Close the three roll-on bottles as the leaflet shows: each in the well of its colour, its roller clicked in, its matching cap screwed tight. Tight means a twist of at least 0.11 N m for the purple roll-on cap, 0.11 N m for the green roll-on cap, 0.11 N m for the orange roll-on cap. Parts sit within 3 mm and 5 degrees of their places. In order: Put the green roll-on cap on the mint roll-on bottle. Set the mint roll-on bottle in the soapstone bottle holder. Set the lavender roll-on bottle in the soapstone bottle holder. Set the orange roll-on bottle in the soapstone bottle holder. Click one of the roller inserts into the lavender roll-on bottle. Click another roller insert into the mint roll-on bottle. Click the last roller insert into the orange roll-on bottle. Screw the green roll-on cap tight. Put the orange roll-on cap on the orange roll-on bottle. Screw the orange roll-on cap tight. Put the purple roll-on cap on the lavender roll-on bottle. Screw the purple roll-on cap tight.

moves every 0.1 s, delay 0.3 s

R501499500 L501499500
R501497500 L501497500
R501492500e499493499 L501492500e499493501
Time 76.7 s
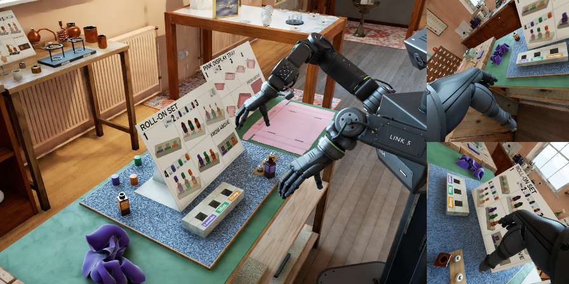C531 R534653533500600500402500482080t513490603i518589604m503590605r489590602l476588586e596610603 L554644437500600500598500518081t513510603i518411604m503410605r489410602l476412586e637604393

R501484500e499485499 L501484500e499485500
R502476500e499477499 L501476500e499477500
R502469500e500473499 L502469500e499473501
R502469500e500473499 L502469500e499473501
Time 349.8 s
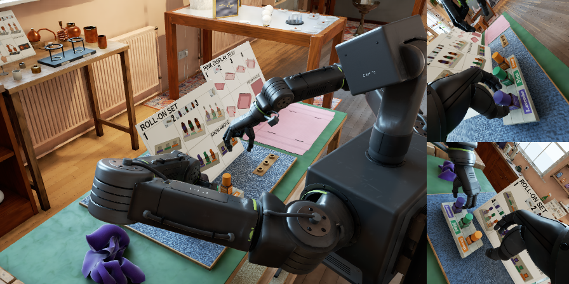C531 R520650492500600500401500514041t512512605i520566606m506567606r492534555l482533550e615600512 L492675461500600500478499403038t512486604i520436605m505436605r492466556l482467550e463599375

L501499500t500497500i500504500m500505500
Lt500497500i500504500m500505500
Lt500497500i500504500m500505500
Lt500496500i500504500m500505500
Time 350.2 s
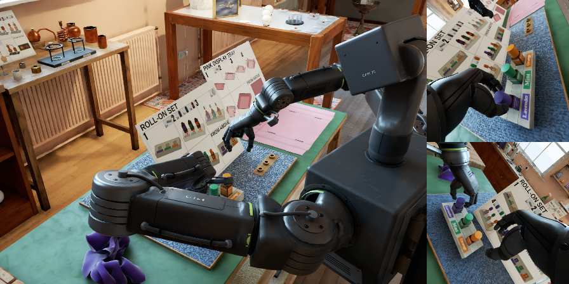C531 R520650491500600500401500514041t512512605i520566606m506567606r492534555l482533550e615600512 L492674461500600500514500401028t512482604i520440605m505441605r492466556l482467550e462604375

Lt500501500i500504500m500500499
Li500504500
hold
Lt501486497i499505498m500508498r500500499l500500499
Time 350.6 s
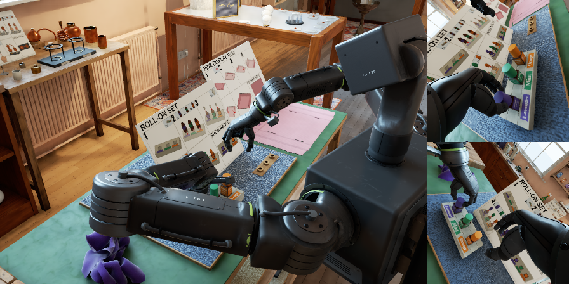C531 R520650491500600500401500514041t512512605i520566606m506567606r492534555l482533550e615600512 L492674461499600501515501401021t512479604i520446605m505446606r492466556l482467550e462604375

Lt502476493i498509497m500512496r500500497l501500498
Lt502484496i499506498m500509498
Lt502482495i499508497m499510496l501500498
Lt502480493i498510496m499512495r500500498l500500498
Lt502478492r500500498
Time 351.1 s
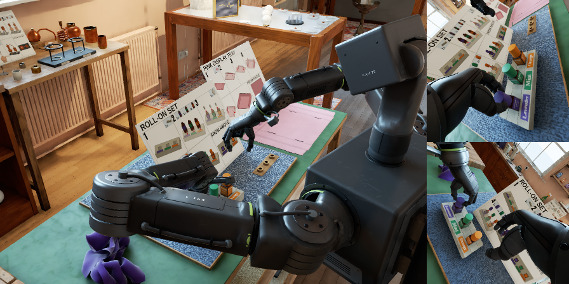C531 R520650491500600500401500514041t512512605i520566606m506567606r492534555l482533550e615600512 L492674461499600501515501401018t512478604i520448605m505447605r492466554l482467549e462604375

Lt502478493r500500498l500500498
L501499499500501500500r500500498
L501499499500506500500r500500498l501499498
L501499499500512500500
L500499499500515500500r500499498l500499498
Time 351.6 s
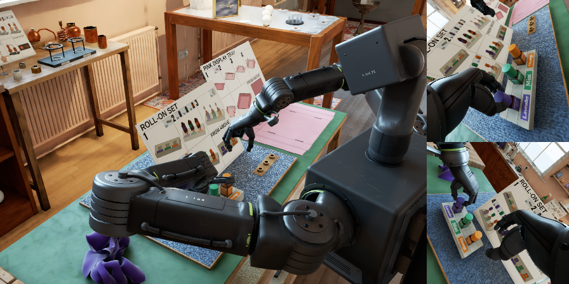C531 R520650491500600500401500514041t512512605i520566606m506567606r492534555l482533550e615600512 L492674461499600501515501401018t512477604i519448605m505447605r492467551l482467546e462604375

L500499499500516500500
L501499499500516500500
L501500499500516500500
L501500499500516500500t499479493r500499499l500499499
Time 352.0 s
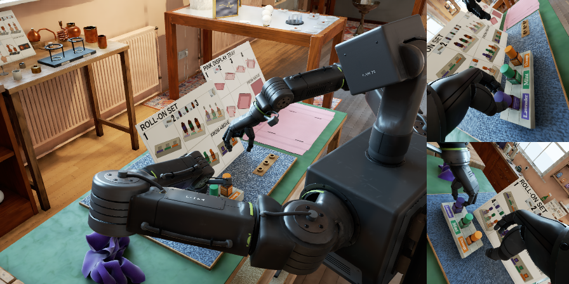C531 R520650491500600500401500514041t512512605i520566606m506567606r492534555l482533550e615600512 L492674461499600500504501400018t513478604i519448605m505447605r492466549l482466544e462603374

L501499499501515500500t497477491i499512496m500512494
L502499499501515500500t496475490i499513496m500513494e500504501
L502499499500515499500t496472488i498515495m500514493r499499499
L502499499500513499500t495471487i498516494m500515492
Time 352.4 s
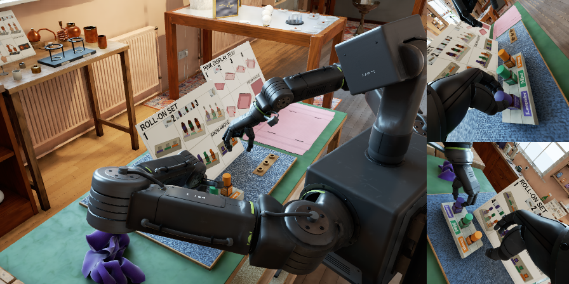C531 R520650491500600500401500514041t512512605i520566606m506567606r492534555l482533550e615600512 L491674461499600501485500401017t516477604i519447605m504448605r492466548l482466543e462601374

L501499499500499500500
Lt493472488i498517493r500499500
hold
hold
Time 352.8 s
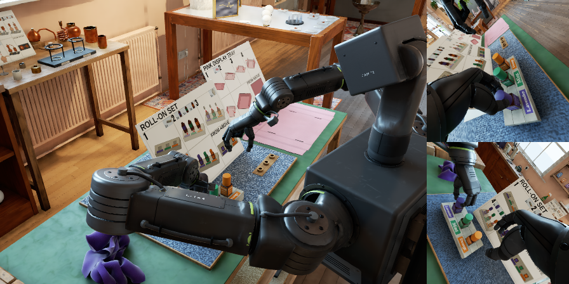C531 R520650491500600500401500514041t512512605i520566606m506567606r492534555l482533550e615600512 L491674461500600501468501405016t518476604i519446605m503448605r491464547l482465543e462602374

Lt494473488i497515495m502516492
hold
L501499499500503500500
L501499499500505500500t494473488i498515494m504517491
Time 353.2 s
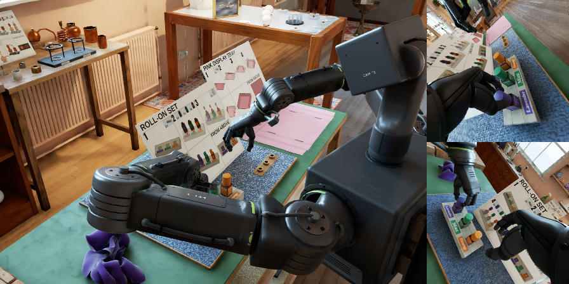C531 R520650491500600500401500514041t512512605i520566606m506567606r492534555l482533550e615600512 L491674461500600501473501404015t516476604i520447605m502448605r491464547l482465543e462601374

L501499500501508500500
L501499500501508500500t493473488m505517490
L501499499501507500500
L501499499
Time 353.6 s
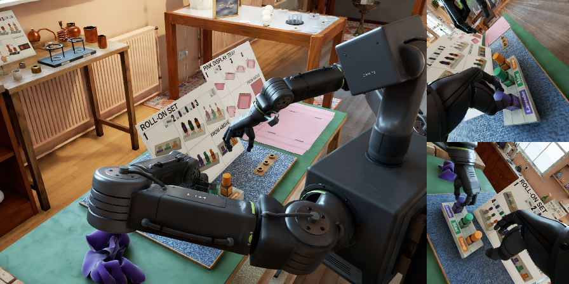C531 R520650491500600500401500514041t512512605i520566606m506567606r492534555l482533550e615600512 L492674461500600501470501404014t515475604i520448605m500449605r491464547l482465543e462601374

Lt492473488i497513495m505518490
hold
Lt491473488m505519489
Lt490473487m503518490
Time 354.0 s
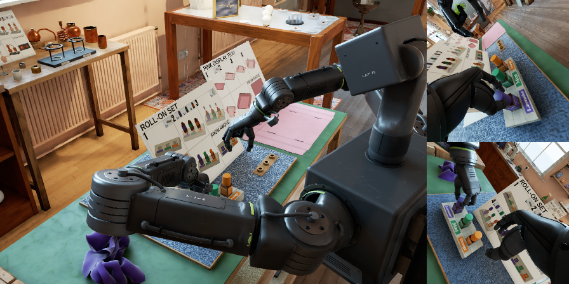C531 R520650491500600500401500514041t512512605i520566606m506567606r492534555l482533550e615600512 L491674461500600502463502407014t515475604i521449605m499449604r491464547l482465543e462602374

Lt496484495i498506498m501511495
Lt500498500i500499500m500501500
Lt501501500i501498500m501500500
Lt500501500i501497500m500499500
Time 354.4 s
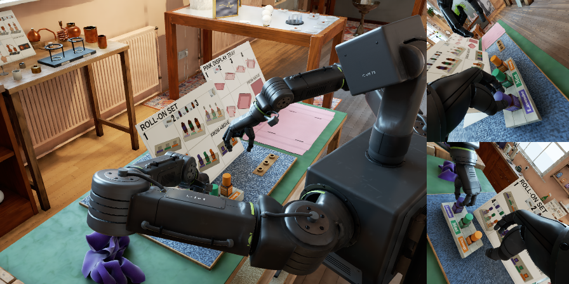C531 R520650491500600500401500514041t512512605i520566606m506567606r492534555l482533550e615600512 L492674461500600502463502407015t515476604i521450605m502448605r491464547l482465543e462602374

Lt499501499i500497500m500498499
Lt499502499i500497500m500498499
Lt498508500i500491501m500492500r500500501l500501501
Lt497508500i499491500m502491500r500502505l500502505
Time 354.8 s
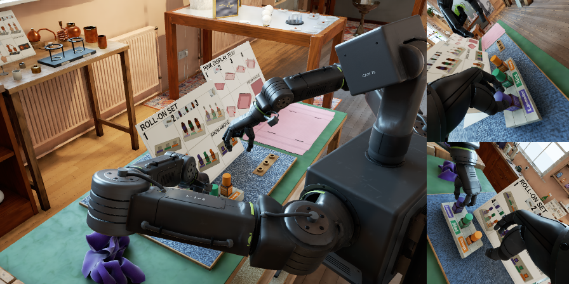C531 R520650491500600500401500514041t512512605i520566606m506567606r492534555l482533550e615600512 L491674462500600502463502407018t516478604i522448605m501446606r491464547l482465543e462602374

Lr500501503l500501503
Lt498502500m503497500r500502505l501502503
Li499499500r500501504l501501504
Lm502500500r500501504
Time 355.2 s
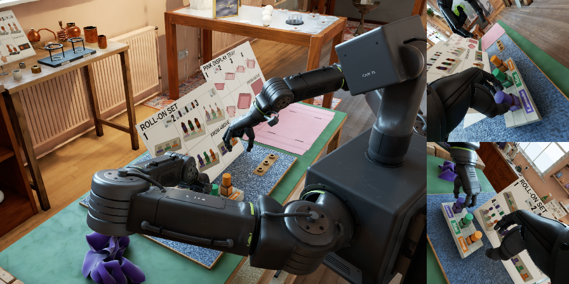C531 R520650491500600500401500514041t512512605i520566606m506567606r492534555l482533550e615600512 L491674461500600502463502407031t515484604i522440605m502439605r491464548l482466544e462602374

Lr500500502
Lr500500501
Lr500500501
hold
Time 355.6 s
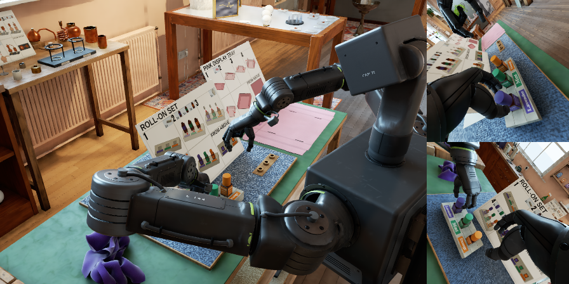C531 R520650491500600500401500514041t512512605i520566606m506567606r492534555l482533550e615600512 L491674461500600502463502407037t513486604i520437605m505436605r492466554l482468549e462602374

hold
L501494499499500501500t500501500i500498500m500498500e500494502
L501486499e500490499
L501473497e501486495
L500464493500500500500e501485486
L500457482
L499456470
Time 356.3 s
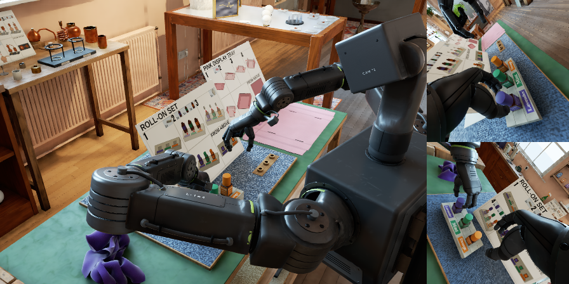C531 R520650491500600500401500514041t512512605i520566606m506567606r492534555l482533550e615599512 L491672461499600501463501407038t513486604i520435605m505435605r492466555l482467550e462600374

L499458462
L499462460t500503500i500497500m500497500
L499471468t500509500i500491500m500492500
L500480477t500514500i500486500m500487500
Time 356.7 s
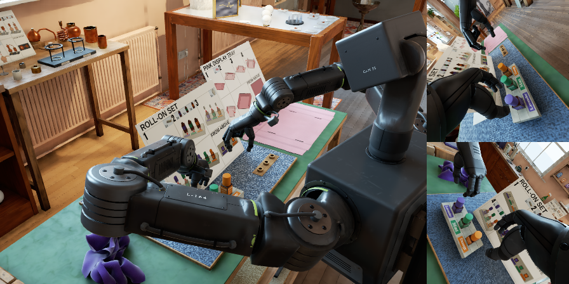C531 R520650492500600500401500514041t512512605i520566606m506567606r492534555l482533550e615599512 L491659457499600502463501407039t513486604i520435605m505434605r492466555l482467550e463595365

L500490488t500513500i500488500m500488500
Lm500492500
Li500497500
hold
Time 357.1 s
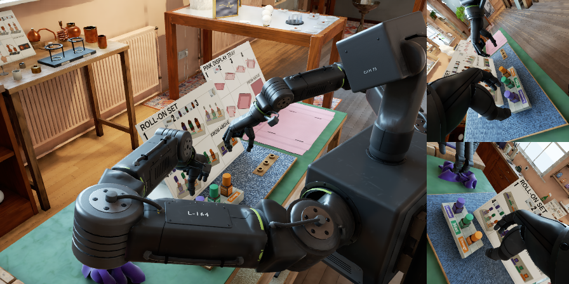C531 R520650491500600500401500514041t512512605i520566606m506567606r492534555l482533550e615599512 L491648445499600502463502407054t513494604i520427605m505427605r492466555l482467550e464595351

hold
hold
hold
hold
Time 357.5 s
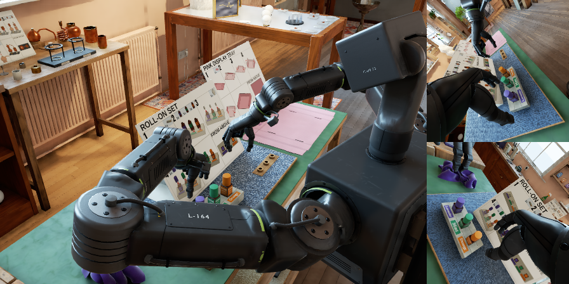C531 R520650491500600500401500514041t512512605i520566606m506567606r492534555l482533550e614599512 L491647444499600501463501407070t513502604i520419605m505420605r492466555l482467550e464595350

hold
hold
hold
hold
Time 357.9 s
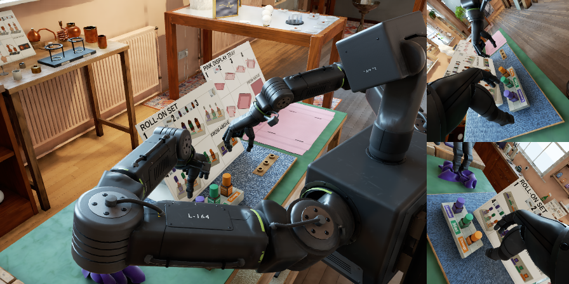C531 R520650491500600500401500514041t512512605i520566606m506567606r492534555l482533550e615599512 L491647444500600501463501407070t513502604i520419605m505420605r492466555l482467550e464595350

hold
hold
hold
hold
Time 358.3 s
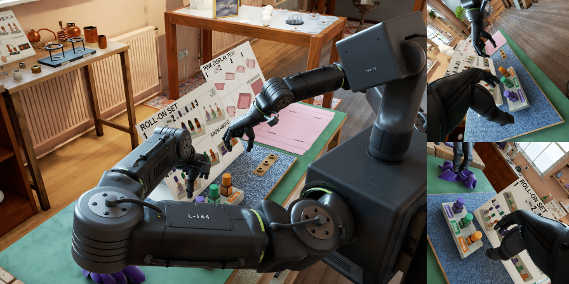C531 R520650491500600500401500514041t512512605i520566606m506567606r492534555l482533550e615599512 L491647444500600501463501407070t513502604i520419605m505420605r492466555l482467550e464595350

done
